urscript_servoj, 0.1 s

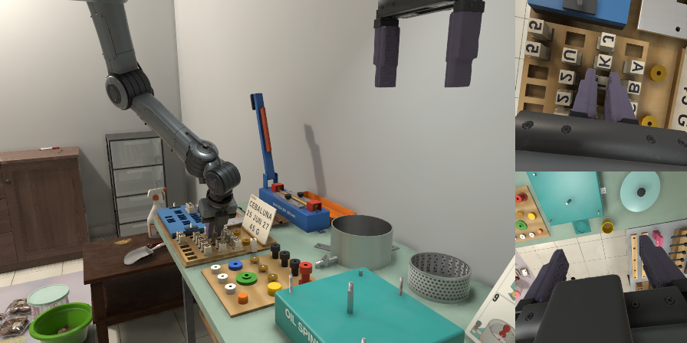R joints -27 118 4 127 -55 5 137, 339 -412 460, 0 0 -100, 0 -100 0, 94. L joints 7 19 -62 69 -3 -82 -28, 276 213 47, 0 50 -87, 100 0 0, 16. Torso joints 733. Base. Camera -26 -740 455, 41 88 -23, 90 -43 -2
servoj([-0.4726, 2.0622, 0.0678, 2.2180, -0.9568, 0.0937, 2.3836]) # right
rq_move(0) # right
servoj([0.1294, 0.3371, -1.0872, 1.2089, -0.0603, -1.4262, -0.4826]) # left
rq_move(212) # left
set_torso([0.733])
set_base([0.000, 0.000, 0.0000])

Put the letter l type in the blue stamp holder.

servoj([0.1205, 0.3538, -1.0768, 1.2550, -0.0653, -1.4540, -0.4847]) # left
rq_move(228) # left
